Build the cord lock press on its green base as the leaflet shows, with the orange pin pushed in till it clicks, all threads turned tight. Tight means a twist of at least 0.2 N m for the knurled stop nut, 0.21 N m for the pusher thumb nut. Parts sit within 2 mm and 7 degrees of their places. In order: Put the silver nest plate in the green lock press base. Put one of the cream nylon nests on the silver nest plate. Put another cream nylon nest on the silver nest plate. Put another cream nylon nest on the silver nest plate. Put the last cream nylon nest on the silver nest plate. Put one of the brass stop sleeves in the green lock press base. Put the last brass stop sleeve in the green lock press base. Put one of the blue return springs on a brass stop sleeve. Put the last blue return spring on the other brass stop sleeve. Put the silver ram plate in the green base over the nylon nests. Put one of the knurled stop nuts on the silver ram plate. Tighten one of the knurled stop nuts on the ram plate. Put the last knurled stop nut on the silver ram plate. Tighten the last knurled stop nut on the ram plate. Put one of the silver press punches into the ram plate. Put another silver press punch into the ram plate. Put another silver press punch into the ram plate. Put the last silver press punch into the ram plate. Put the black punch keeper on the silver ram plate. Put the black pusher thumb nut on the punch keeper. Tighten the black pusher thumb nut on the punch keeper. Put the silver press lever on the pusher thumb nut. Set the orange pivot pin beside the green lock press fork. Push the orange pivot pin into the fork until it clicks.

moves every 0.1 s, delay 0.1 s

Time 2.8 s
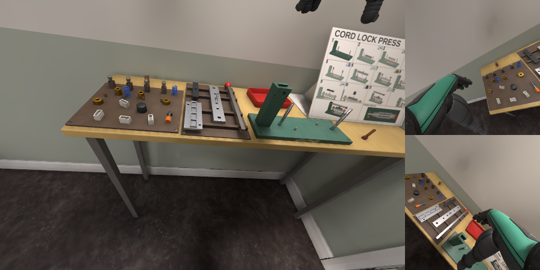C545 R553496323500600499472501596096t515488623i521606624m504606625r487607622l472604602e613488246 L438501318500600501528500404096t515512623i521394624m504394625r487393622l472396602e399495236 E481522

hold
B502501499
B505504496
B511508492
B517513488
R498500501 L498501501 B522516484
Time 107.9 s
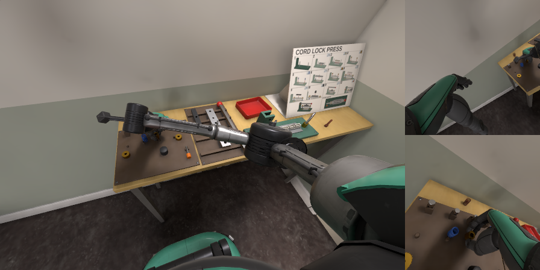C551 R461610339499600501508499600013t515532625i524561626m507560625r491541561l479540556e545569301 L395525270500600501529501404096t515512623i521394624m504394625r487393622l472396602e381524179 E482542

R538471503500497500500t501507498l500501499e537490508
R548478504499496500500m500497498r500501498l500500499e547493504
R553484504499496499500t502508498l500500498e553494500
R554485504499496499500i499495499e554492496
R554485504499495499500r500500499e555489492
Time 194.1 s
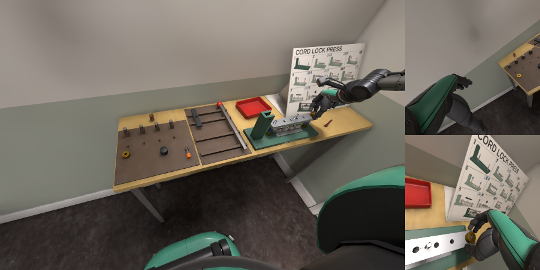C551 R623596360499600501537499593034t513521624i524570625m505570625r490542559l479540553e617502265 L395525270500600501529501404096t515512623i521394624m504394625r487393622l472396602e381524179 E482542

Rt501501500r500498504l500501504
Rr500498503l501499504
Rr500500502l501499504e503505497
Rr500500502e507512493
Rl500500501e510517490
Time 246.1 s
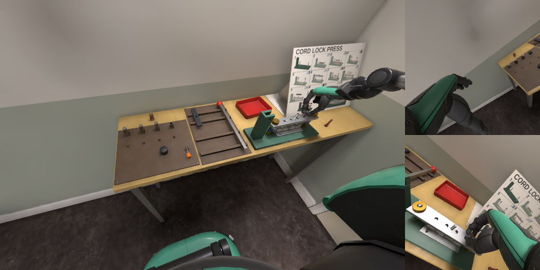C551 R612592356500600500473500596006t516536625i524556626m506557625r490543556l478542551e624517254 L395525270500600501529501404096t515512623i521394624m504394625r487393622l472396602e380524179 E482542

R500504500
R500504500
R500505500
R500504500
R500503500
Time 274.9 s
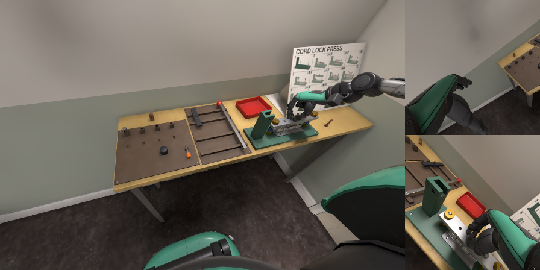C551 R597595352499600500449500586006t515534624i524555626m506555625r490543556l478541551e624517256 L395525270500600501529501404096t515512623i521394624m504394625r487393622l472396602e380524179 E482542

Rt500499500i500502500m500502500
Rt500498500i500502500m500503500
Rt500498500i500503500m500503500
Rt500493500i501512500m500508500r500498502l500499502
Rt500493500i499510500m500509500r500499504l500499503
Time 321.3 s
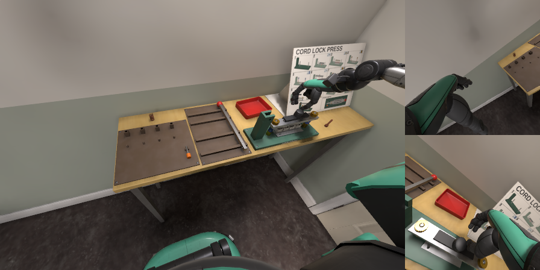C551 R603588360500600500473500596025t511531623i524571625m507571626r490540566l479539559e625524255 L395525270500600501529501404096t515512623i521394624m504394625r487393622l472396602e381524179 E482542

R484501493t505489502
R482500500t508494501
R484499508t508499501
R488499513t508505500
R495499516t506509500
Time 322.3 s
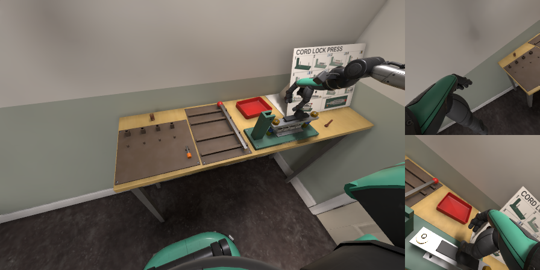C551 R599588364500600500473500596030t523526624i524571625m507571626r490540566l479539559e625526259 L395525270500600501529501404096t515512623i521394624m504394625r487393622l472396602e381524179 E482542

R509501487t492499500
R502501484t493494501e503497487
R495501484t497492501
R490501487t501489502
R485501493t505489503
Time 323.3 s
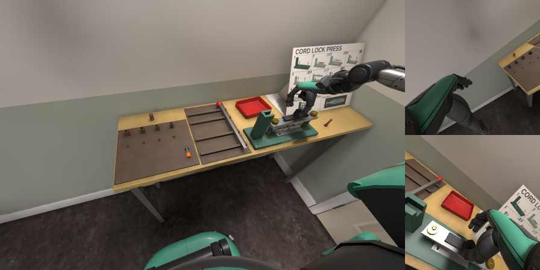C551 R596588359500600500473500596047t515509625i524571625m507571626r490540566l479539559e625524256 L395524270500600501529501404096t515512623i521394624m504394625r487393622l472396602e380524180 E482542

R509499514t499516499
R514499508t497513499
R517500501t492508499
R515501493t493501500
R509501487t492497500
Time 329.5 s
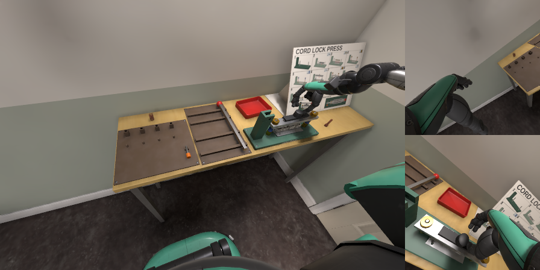C551 R602588357500600500473500596030t508526623i524571625m507571626r490540566l479539559e625523253 L395524270500600501529501404096t515512623i521394624m504394625r487393622l472396602e380524179 E482542

R478499497500486500500t508496501
R479498505500482501500t508500500
R483499511500482501500t506504500
R489499514500482500500t502505499
R495499514500482500500t499505499
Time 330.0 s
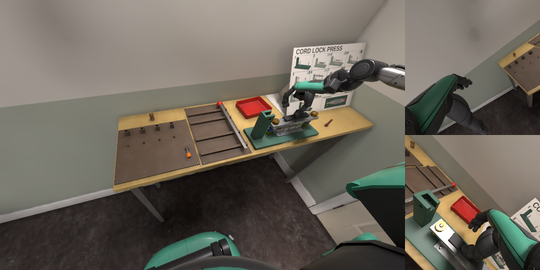C551 R593588358500600500450500586038t519518625i524571625m507571626r490540566l479539559e625525257 L395525270500600501529501404096t515512623i521394624m504394625r487393622l472396602e381524179 E482542

R502499512500482500500t498504499
R507500508500482500500t496503500
R511500503500482500500t497500500
R513500497500482500500t497499501
R513500491500482500500t497496501
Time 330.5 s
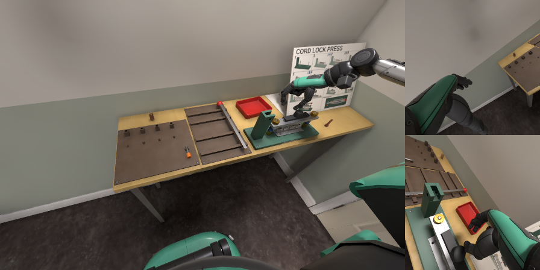C552 R596588362500600500425500566030t516526624i524571625m507571626r490540566l479539559e622530266 L395524270500600501529501404096t515512623i521394624m504394625r487393622l472396602e381524179 E482542

R511502486500482500500
R509505481500483500500t500494501
R508508479499484500500t503493501
R504506485499489500500t505495501
R502502494t503499500
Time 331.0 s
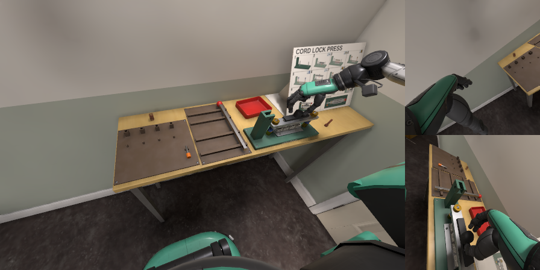C551 R600590354500600500408500540036t514520625i524571625m507571626r490540566l479539559e622530266 L395524270500600501529501404096t515512623i521394624m504394625r487393622l472396602e380524179 E482542

Rt501502499
R500501500
hold
hold
Rt499502500i500498500m500496499
R500499500t499504500i500495500m500494499
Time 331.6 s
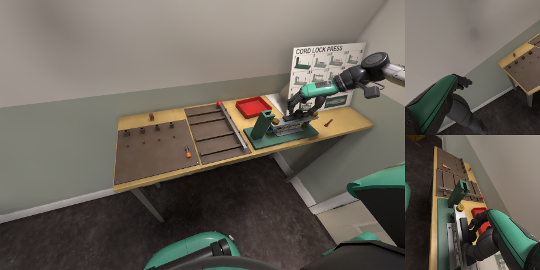C551 R601591354500600499408500538034t515522624i524571625m507571626r490540566l479539559e622530266 L395524270500600501529501404096t515512623i521394624m504394625r487393622l472396602e380524179 E482542

Rm500495500
Rt500503500i500495500m500496500
Rt500503500i500495500m500496500
Rt500498500i500495500m500495500
Ri500497500m499500500
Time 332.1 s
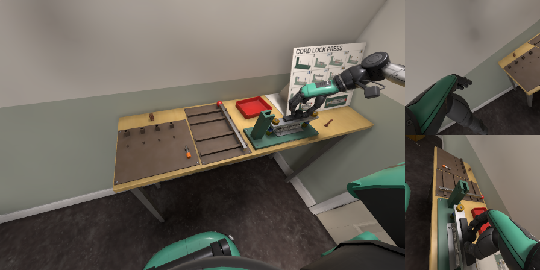C551 R601590354500600499408500538024t515524624i524563626m507563626r490540566l479539559e622530266 L395524270500600501529501404096t515512623i521394624m504394625r487393622l472396602e381524179 E482542

Rt501510498i499496499m499496498r500500499
Rt502521495i498492497m499492496r500500497l500500497
Ri498491497l501500497
R500500500500501500500i499490497m500491497r500500497
R500500500500507500500t502518495r500500497l501501498
R500500500500514500500m500490496l501501498
R500500499500518500500t503521494i498489497r500500497l500500498
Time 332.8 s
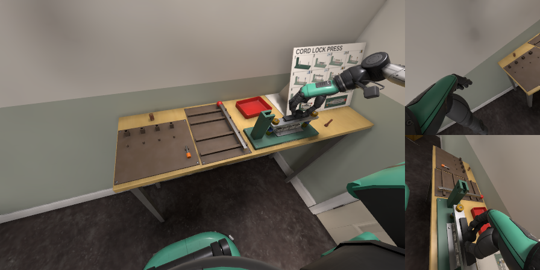C551 R601590354500600499409500542020t514527624i524562625m506562625r490540562l479540556e623529265 L395524270500600501529501404096t515512623i521394624m504394625r487393622l472396602e381524179 E482542

R500500500500518500500t504522493i498489496m499489495l500500498
R500500500500518500500t506525492i498488496m499487495r500501497l500500498
R500500500501518500500t506526491m499487494l500501498
R500499500501518500500t507526491r500501498
R500499500500518500500l500501499e503497487
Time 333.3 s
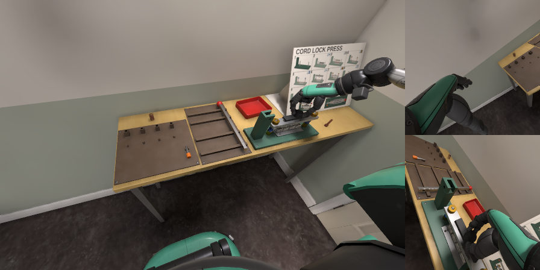C551 R601590354500600499427500568019t512528624i525561625m506562625r490541558l479540552e625525258 L395524270500600501529501404096t515512623i521394624m504394625r487393622l472396602e381524179 E482542

R500499501500518500500
R500500500500519500500t508525491i497488495m500487494r499501499l500501499
R500500500500519500500
R500500500500518500500
R500500500500518500500t510525491r500501499
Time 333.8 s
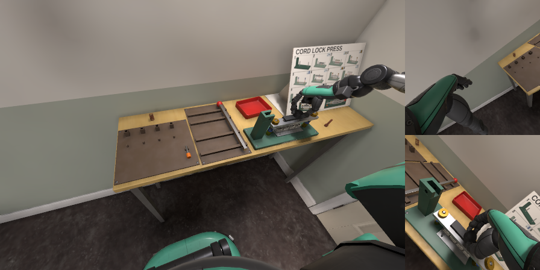C551 R600591354500600500453500588018t511528624i525561625m506562625r490542556l478542551e625523253 L395525270500600501529501404096t515512623i521394624m504394625r487393622l472396602e380524179 E482542

R501499500500518500500
R501499500500519500500
R500499500500518500500
R500499500500514500500t512525491
R501499500500509500500
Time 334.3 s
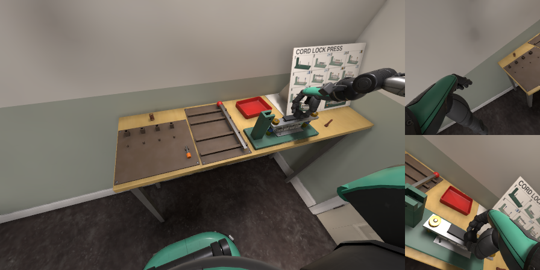C551 R600591353500600500483500598018t510529623i525560625m506563625r490543556l478542551e625519251 L395525270500600501529501404096t515512623i521394624m504394625r487393622l472396602e381524179 E482542

R501499500500507500500t514525491m499486494
R501499500500507500500
R501499500500507500500
R501499500500507500500t515525491i496488496
R501499500500507500500
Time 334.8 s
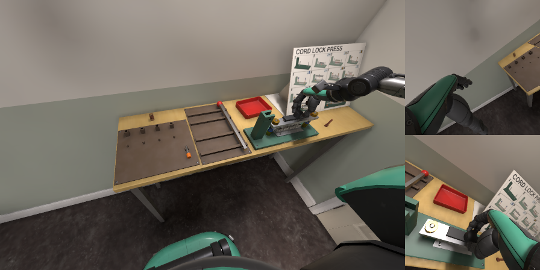C551 R600591353500600500496500600017t510529623i525560625m505562625r490543556l478542551e625519251 L395525270500600501529501404096t515512623i521394624m504394625r487393622l472396602e381524179 E482542

R501499500500507500500
R501500500500507500500
R500500500500498500500
hold
Rt514526490
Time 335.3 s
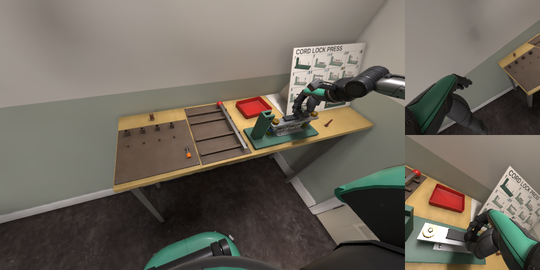C551 R600591354500600500502500600018t512529624i524561625m505562625r490543556l478542551e625519251 L395525270500600501529501404096t515512623i521394624m504394625r487393622l472396602e381524179 E482542

hold
hold
hold
hold
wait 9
Rt509519494i498490497m501490496
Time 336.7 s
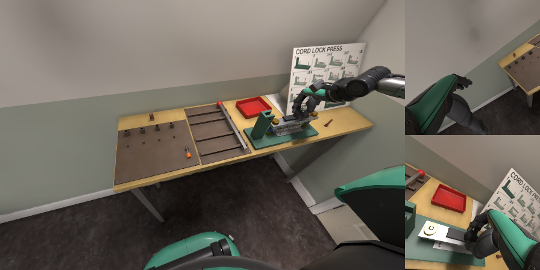C551 R600591354500600500499500600019t514528624i524561625m505563625r490543556l478542551e625519251 L395525270500600501529501404096t515512623i521394624m504394625r487393622l472396602e380524179 E482542

Rt503507499i499497499m500496499
Rt500499500i500501500m499500500
Rt500499500i500501500m499501500
Rt501499500i500502500m500502500
Rt501498500i500502500m500502500
Rt501495500i500507500m500506500r500499501l500499501
Rt501492500i499511500m501509500r500497503
Rt500495500r500498506l501498505
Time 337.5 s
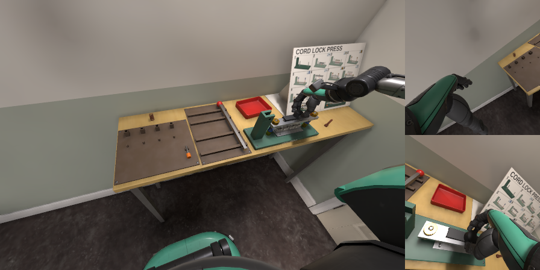C551 R600591354500600500500500600027t514524624i524566625m504567625r490542556l478542551e625519251 L395525270500600501529501404096t515512623i521394624m504394625r487393622l472396602e380524179 E482542

Rt500498500i500504500m501504500l501499504
Rr500500503l501499506
Rm501501500r500500502
R500498500r500500502l500499503
R500493500r500500502
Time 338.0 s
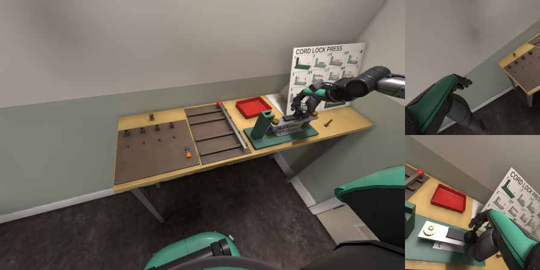C551 R600591354500600500500500600040t515519624i524574625m506574626r490540562l479539558e625519251 L395525270500600501529501404096t515512623i521394624m504394625r487393622l472396602e381524179 E482542

R500488500r500500502
R500485499r500500502
R500485499
R500490500
hold
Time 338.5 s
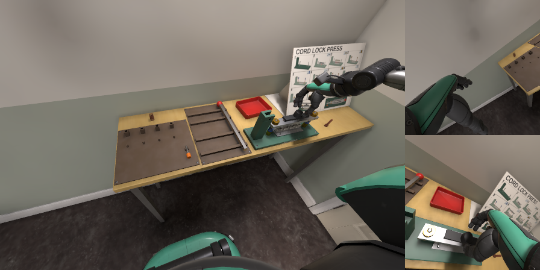C551 R600585353500600500500500600040t515519624i524574625m506575626r490540566l478539559e625518250 L395525270500600501529501404096t515512623i521394624m504394625r487393622l472396602e381524179 E482542

hold
hold
hold
R497494500500498500500t500502500i500497500m500497500
R493490501500495500500t500505500i500495500m500495500
R489491502500490500500
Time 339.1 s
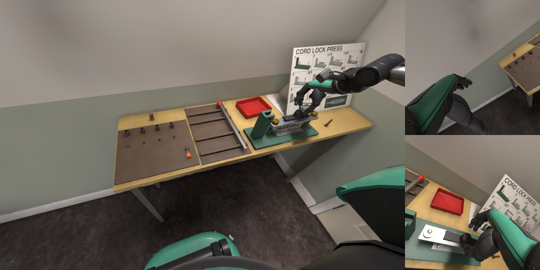C551 R600583354500600500498500600037t515520624i524572625m506573626r490540566l478539559e625518249 L395525270500600501529501404096t515512623i521394624m504394625r487393622l472396602e380524179 E482542

R486496502500486500500t501507499i499497499m500496499
R482501503500483500500t500500501i500499500m500499500
R478504504500482500500t500503500i500498500m500497500
R476506504500481500500t500499500i500501500m500501500
R475507504500481500500t500499500i500501500m500501500
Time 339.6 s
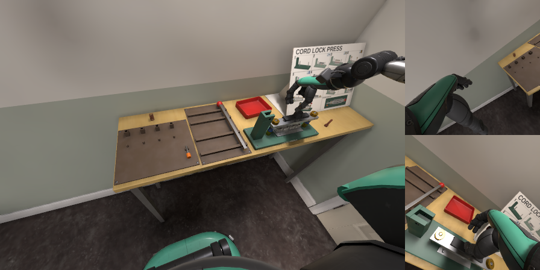C551 R590582355500600500471500596027t515526624i524568625m506568625r490540566l478539559e625520253 L395525270500600501529501404096t515512623i521394624m504394625r487393622l472396602e380524179 E482542

R476508504500481500500
R476508504500481501500
R477508503500481501500
R477508503500481500500
R478508504500482500500
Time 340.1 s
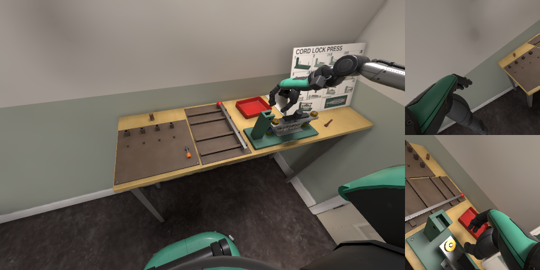C551 R578587357500600500440500580030t515524624i524569625m506569625r490540566l478539559e624526261 L395525270500600501529501404096t515512623i521394624m504394625r487393622l472396602e380524179 E482542

R477508504500482500500
R477508503500481500500
R477508503500481500500
R478508504500481500500
R478508504500481500500
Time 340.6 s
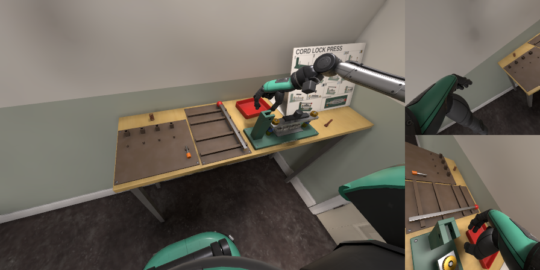C551 R566591359500600499417500556030t515524624i524569625m506569625r490540566l478539559e620533271 L395525270500600501529501404096t515512623i521394624m504394625r487393622l472396602e381524179 E482542

R477508503500481500500
R477508503500482500500
R477507503500482500500
R477507504500481500500e482511521
R476508504500481500500e480510522
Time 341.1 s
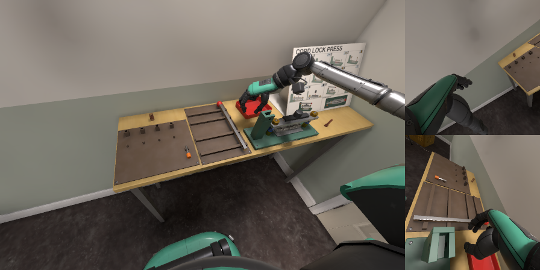C551 R554595361500600499403500524030t515524624i524569625m506569625r490540566l478539559e613540282 L395525270500600501529501404096t515512623i521394624m504394625r487393622l472396602e381524179 E482542

R474509504500481500500e478510521
R473511504500481500500
R472511504500482500500
R477511503500482500500
R483510503500483500500
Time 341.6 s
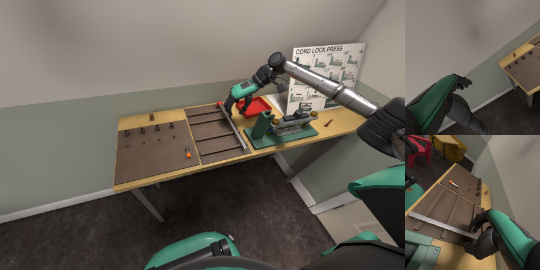C551 R541601364500600499400500491030t515524624i524569625m506569625r490540566l478539559e601546294 L395525270500600501529501404096t515512623i521394624m504394625r487393622l472396602e381524179 E482542

R489511502500487500500
R494513501500492500500
R498512500
R500509500
R501505500
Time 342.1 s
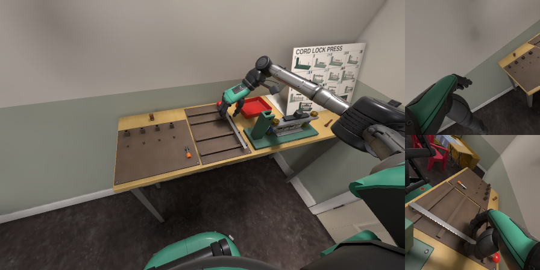C551 R537607364500600499403500474030t515524624i524569625m506569625r490540566l478539559e592550299 L395525270500600501529501404096t515512623i521394624m504394625r487393622l472396602e381524179 E482542

R500502500
hold
hold
hold
R500504500501500500500
R500508501
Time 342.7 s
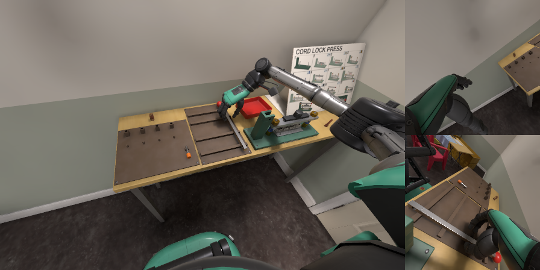C551 R537608364500600499403500474030t515524624i524569625m506569625r490540566l478539559e592550299 L395525270500600501529501404096t515512623i521394624m504394625r487393622l472396602e381524179 E482542

R500510501
R500509500
R501507500
R500505500
R500502500
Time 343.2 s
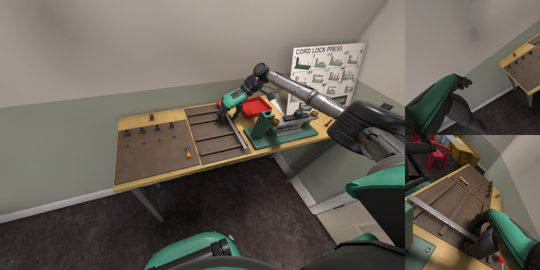C551 R537612365500600500403500474030t515524624i524569625m506569625r490540566l478539559e591552299 L395525270500600501529501404096t515512623i521394624m504394625r487393622l472396602e381524179 E482542

hold
hold
Rt500505500i500496500m500495500
hold
Rt500505500i500495500m500495500
Rt500504500i500495500m500495500
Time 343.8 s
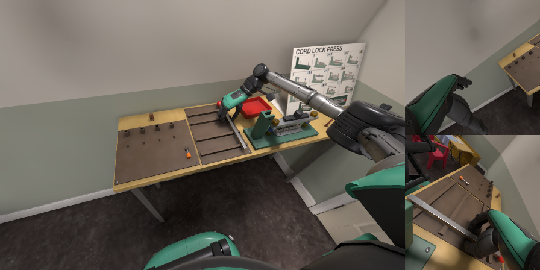C551 R537613365500600500403500474023t515528624i524566625m506565625r490540566l478539559e591552299 L395525270500600501529501404096t515512623i521394624m504394625r487393622l472396602e381524179 E482542

Rt500504500i500495500m500495500
Rt500504500i500495500m500495500
Rt500504500i500495500m500495500
Rt500505500i500495500m500495500
Rt500499500i500495500m500499500
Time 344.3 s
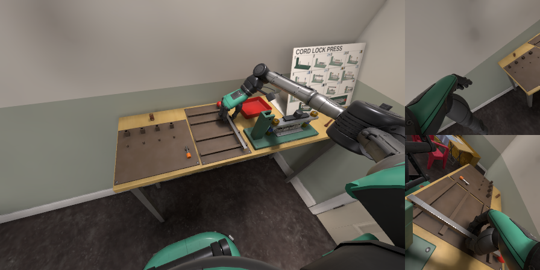C551 R537613365500600500403500474011t515533625i524559625m506559626r490540566l478539559e591552299 L395525270500600501529501404096t515512623i521394624m504394625r487393622l472396602e381524179 E482542

Rt500506498i499498499m500497498
Rt501515495i498495497m499493496r500501498l501501498
Rt502523492i498491496m499489495r500500497
R500494500t503523491i498490496m499489495r500500497l501501497
R500485500r500500497
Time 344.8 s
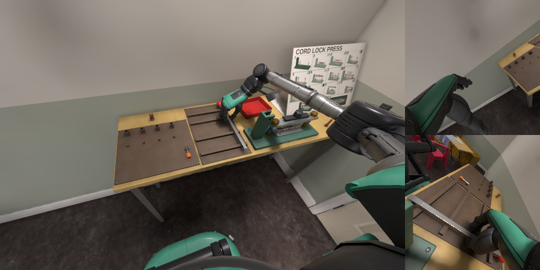C551 R537613365500600500403500474007t515535624i523557625m506557625r490540563l479540557e591552299 L395525270500600501529501404096t515512623i521394624m504394625r487393622l472396602e380524179 E482542

R501472500i498489496m499488494r500500497l500500498
R504462499t502522491r500500497l500500498e510484498
R510456497500503501500r500500497l500500498
R519455496500506500500
R525457496500508500500r500501498l500501498
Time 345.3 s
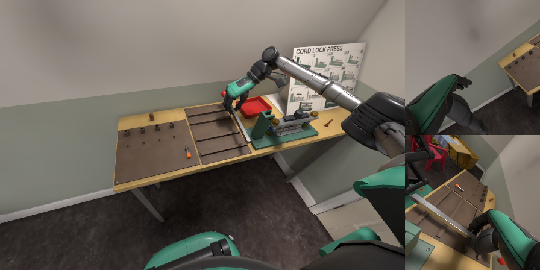C552 R540597364500600500403500477007t515536624i523558625m506557625r490540559l479540554e595546298 L395525270500600501529501404096t515512623i521394624m504394625r487393622l472396602e381524179 E482542

R527459496500511500500
R528462496499514500500
R527463496499516500500r500501498l500501499
R527463495500517500500
R527463495500518500500
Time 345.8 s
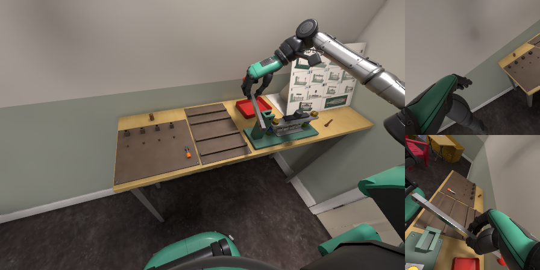C552 R554577362500600500400500500007t515536624i523558625m506557625r490542557l478541552e606539290 L395524270500600501529501404096t515512623i521394624m504394625r487393622l472396602e380524179 E482542

R527462495500518500500r499501499l500500499
R527463496500518500500t501521491
R527463496500519500500
R527463496500519500500
R529463495500518500500
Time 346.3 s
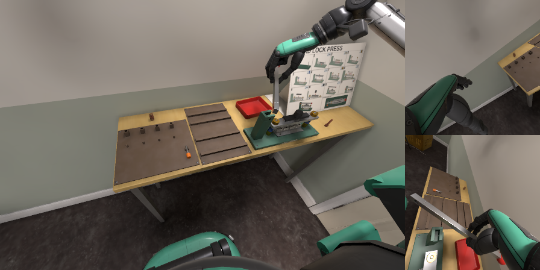C552 R568558360500600500406500533007t515536624i523557625m506557625r490543556l478542551e615532279 L395525270500600501529501404096t515512623i521394624m504394625r487393622l472396602e380524179 E482542

R532463495500518500500
R531469495500519500500
R527479495500519500500
R522489496500518500500
R519495497500518500500
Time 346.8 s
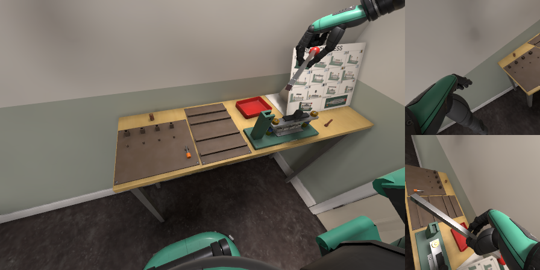C551 R583544358500600500422500563007t515536624i523557625m506557625r490543556l478542551e620528270 L395524270500600501529501404096t515512623i521394624m504394625r487393622l472396602e380524179 E482542

R520504497500518500500
R523515496500518500500
R524528495500518500500e509495472
R523539496500517500500
R520546497500515500500
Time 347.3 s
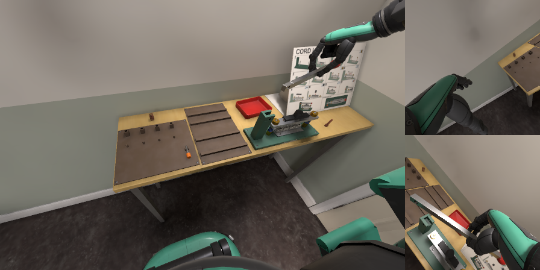C551 R594552356500600500446500584007t515536624i523557625m506557625r490543556l478542551e624525258 L395524270500600501529501404096t515512623i521394624m504394625r487393622l472396602e380524179 E482542

R518548497500514499500
R514543497500512499500
R509534497500510500500
R504523498500508500500
R500513499501507500500
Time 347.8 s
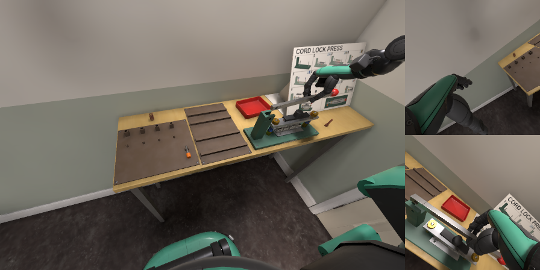C552 R602574354500600500466500594007t515536624i523557625m506557625r490543556l478542551e626522249 L395524270500600501529501404096t515512623i521394624m504394625r487393622l472396602e380524179 E482542

R499505500501505500500t501521492r500501500
R500501500500503500500
R500499500500502500500
hold
hold
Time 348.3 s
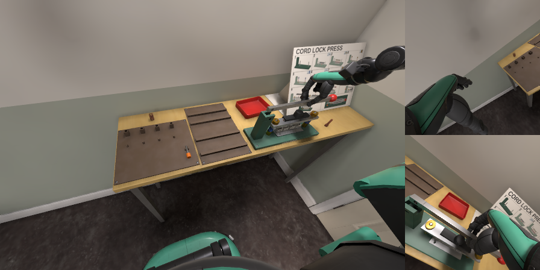C552 R602577354500600500473500596007t515536624i523557625m506557625r490543556l478542551e626522249 L395524270500600501529501404096t515512623i521394624m504394625r487393622l472396602e380524179 E482542

hold
hold
hold
R501498498504500501500
R501498497508499502500
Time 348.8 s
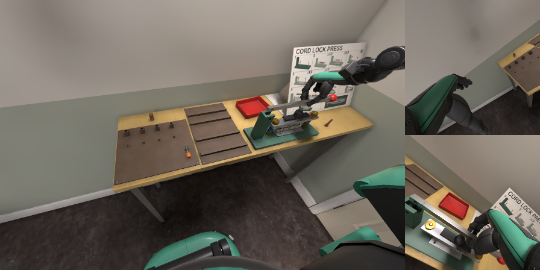C552 R602577354500600501473499596007t515535624i523557625m506557625r490543556l478542551e626522249 L395524270500600501529501404096t515512623i521394624m504394625r487393622l472396602e380524179 E482542

R501499496510498503500
R500499497511498504500
R500499498513499505500
R500500497515500505500
R501502496516500505500
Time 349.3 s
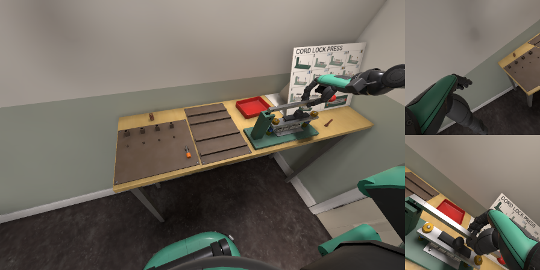C552 R602578354494598521472478593007t515535624i523557625m506557625r490543556l478542551e626520241 L395524270500600501529501404096t515512623i521394624m504394625r487393622l472396602e380524179 E482542

R501503496516500505500
R501504498511500503500
R500505499
R500504498
R500501496
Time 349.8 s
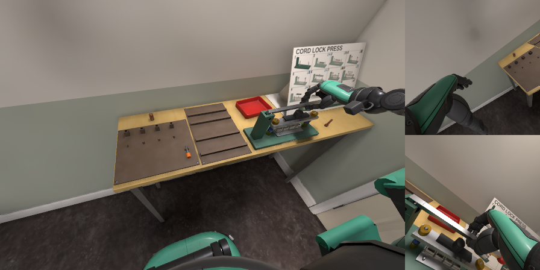C552 R602580354489592539473460588007t515535624i523557625m506557625r490543556l478542551e626523234 L395524270500600501529501404096t515512623i521394624m504394625r487393622l472396602e380524179 E482542

R501499495
R502499495499500500500
R501500498493500498500
R499500502486500496500
R498501504483500495500
